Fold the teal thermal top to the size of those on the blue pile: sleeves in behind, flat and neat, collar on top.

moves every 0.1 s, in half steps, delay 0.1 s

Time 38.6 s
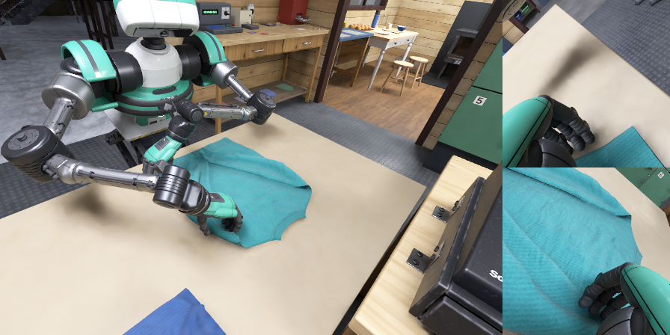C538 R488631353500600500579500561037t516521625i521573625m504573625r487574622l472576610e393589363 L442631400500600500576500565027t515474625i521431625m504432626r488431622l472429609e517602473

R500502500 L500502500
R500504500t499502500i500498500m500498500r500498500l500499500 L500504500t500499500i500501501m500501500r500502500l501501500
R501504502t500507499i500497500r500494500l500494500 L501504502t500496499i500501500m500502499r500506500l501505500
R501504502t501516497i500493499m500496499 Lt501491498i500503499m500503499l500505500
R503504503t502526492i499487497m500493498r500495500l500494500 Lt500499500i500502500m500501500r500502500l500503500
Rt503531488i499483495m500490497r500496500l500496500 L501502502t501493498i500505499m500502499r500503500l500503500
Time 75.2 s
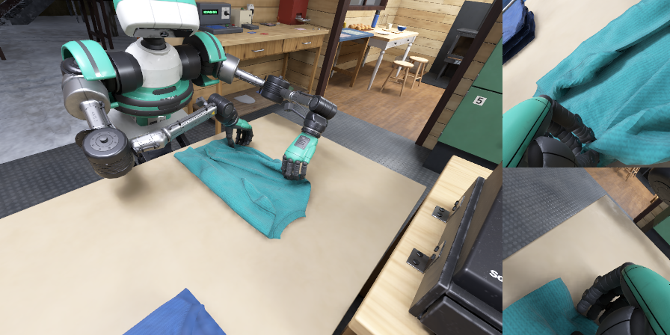C538 R496631452501600501558499582022t515529624i521567625m504566625r488567622l472568609e423594375 L542625407505600505562493578000t518455622i523442627m503448624r487451622l472449609e532592498

R497506497t501506499i500495499m500499499r500494500l500495500
Rt501514497i500492498m500497499
R499506498t502519494i499490497m500495498
Rt502515495m500496499r500499500
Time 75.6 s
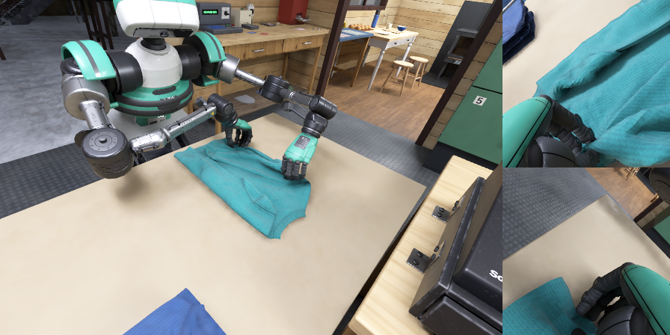C538 R496632452501600501558499582011t515537622i521561624m504564624r488561622l472564609e423594374 L542625407505600505562493578000t518455622i523442627m503448624r487451622l472449609e532592498

Rt501506499i500497500r500499500l500498500
Rt500499501i500500501m500500501
Rt500501500i500498500m500499500r500498500l500498500
Rt500500501i500499500m500499500r500497500l500498500
R497502499t500502500i500498500m500498500l500498500
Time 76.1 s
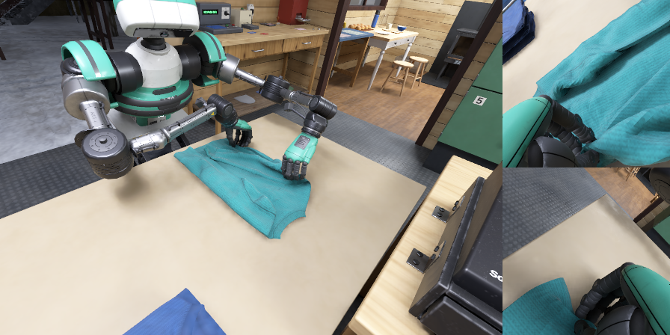C538 R496632452501600501558499582002t516543621i521558624m504561624r488560622l472561609e423594375 L542625407505600505562493578000t518455622i523442627m503448624r487451622l472449609e532592498

hold
R497502497t501509496i500493498m500496499l500498500
Rt501511495i500492497m500495498r500498500
R499502496t502519491i499488495m500493498
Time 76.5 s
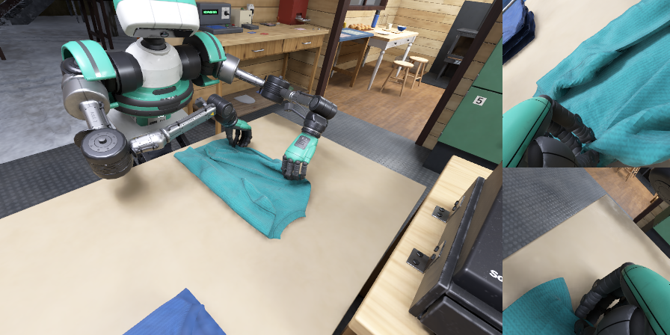C538 R496632452501600501558499582001t516543621i521558624m504560624r488558622l472559609e422594374 L542625407505600505562493578000t518455622i523442627m503448624r487451622l472449609e532592498

Rt502520490i499487495
R499502496t503524488i499484494m501493497l500499500
Rt504525487m501492497r500499500
R499502496i500482493l500498500
